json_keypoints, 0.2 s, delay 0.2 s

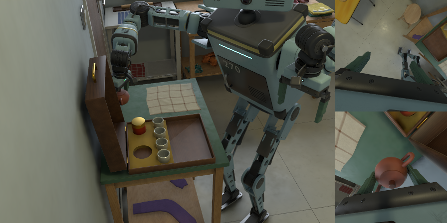R 497 -378 118, 6 -14 -99, 91 41 0, 82. L 354 416 404, 0 0 -100, 0 -100 0, 110. Base. Camera 1104 803 998, -47 -64 -60, -78 63 -6
{"right": {"points": [490.1, -361.3, 236.5, 451.0, -399.0, 118.1, 543.7, -357.3, 117.8]}, "left": {"points": [353.6, 415.8, 524.5, 353.8, 350.9, 404.5, 353.6, 480.9, 404.5]}, "base": [0.0, 0.0, 0.000]}

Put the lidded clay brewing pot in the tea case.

{"right": {"points": [465.6, -274.7, 240.5, 429.3, -312.0, 122.5, 515.1, -272.6, 121.5]}, "left": {"points": [353.6, 416.0, 524.3, 353.7, 351.0, 404.3, 353.7, 481.0, 404.3]}, "base": [-0.1, 0.0, 0.000]}
